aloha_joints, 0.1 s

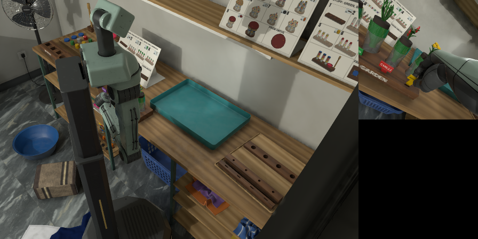R joints -101 -4 120 -55 -95 62, 186 417 105, 32 12 -94, 86 38 34, 0, tips 19 45 148, 31 63 150, 8 65 150, -13 52 67. Torso joints 661. Base. Camera -116 -1086 1400, 28 68 -68, 93 -36 3
[-1.769, -0.078, 2.092, -0.968, -1.653, 1.079, 0.00, 0.019, 0.045, 0.148, 0.031, 0.063, 0.150, 0.008, 0.065, 0.150, -0.013, 0.052, 0.067, 0.661, 0.000, 0.000, 0.000]

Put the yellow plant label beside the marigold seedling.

[-1.768, -0.080, 2.079, -0.968, -1.648, 1.093, 0.00, 0.020, 0.056, 0.145, 0.030, 0.058, 0.148, 0.008, 0.060, 0.148, -0.013, 0.052, 0.067, 0.661, 0.000, 0.000, 0.000]
